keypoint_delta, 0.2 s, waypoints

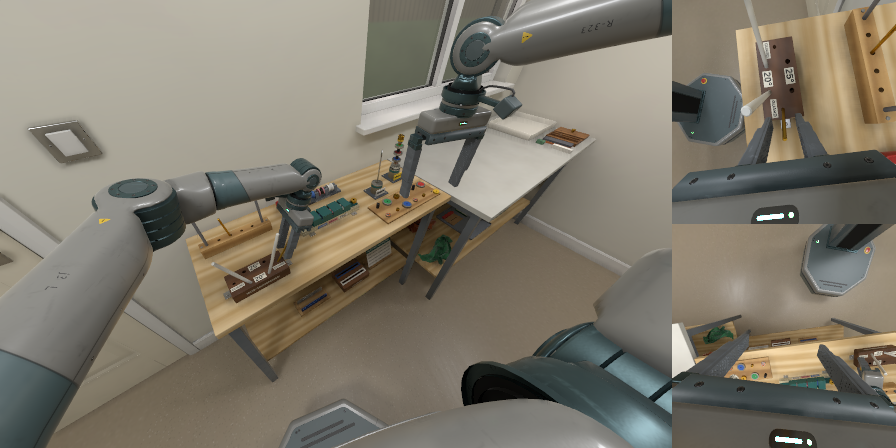R 223 306 442, 0 100 0, -95 0 -33, 128. L -164 558 452, -31 92 -22, -58 0 81, 42. Camera 630, 0 70 71, 100 0 0

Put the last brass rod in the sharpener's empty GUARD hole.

R500500500 L504483504500501499500501499
